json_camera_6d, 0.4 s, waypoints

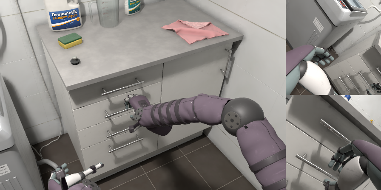R -56 74 1171, -29 30 91, -36 -92 19, 29, tips 15 20 139, 21 64 140, 4 64 140, -12 65 136, -27 68 121. L -183 215 787, 36 -28 89, 89 -17 -41, 114, tips 15 24 137, 21 -109 141, 4 -109 141, -13 -110 136, -28 -111 118. Camera 886, 1 -76 -65
{"right": {"position": [-0.056, 0.074, 1.171], "rotation": [-0.889, 0.269, -0.371, -0.355, -0.916, 0.186], "gripper": 0.029, "thumb": [0.015, 0.020, 0.139], "index": [0.021, 0.064, 0.140], "middle": [0.004, 0.064, 0.140], "ring": [-0.012, 0.065, 0.136], "little": [-0.027, 0.068, 0.121]}, "left": {"position": [-0.183, 0.215, 0.787], "rotation": [-0.270, -0.944, -0.189, 0.894, -0.173, -0.414], "gripper": 0.114, "thumb": [0.015, 0.024, 0.137], "index": [0.021, -0.109, 0.141], "middle": [0.004, -0.109, 0.141], "ring": [-0.013, -0.110, 0.136], "little": [-0.028, -0.111, 0.118]}}

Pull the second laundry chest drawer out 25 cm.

{"right": {"position": [-0.062, 0.073, 1.178], "rotation": [-0.884, 0.291, -0.366, -0.374, -0.910, 0.179], "gripper": 0.029, "thumb": [0.015, 0.020, 0.139], "index": [0.021, 0.064, 0.140], "middle": [0.004, 0.064, 0.140], "ring": [-0.012, 0.065, 0.136], "little": [-0.027, 0.069, 0.121]}, "left": {"position": [-0.183, 0.215, 0.787], "rotation": [-0.270, -0.944, -0.190, 0.894, -0.172, -0.415], "gripper": 0.114, "thumb": [0.015, 0.024, 0.137], "index": [0.021, -0.109, 0.141], "middle": [0.004, -0.109, 0.141], "ring": [-0.013, -0.110, 0.136], "little": [-0.028, -0.111, 0.118]}}
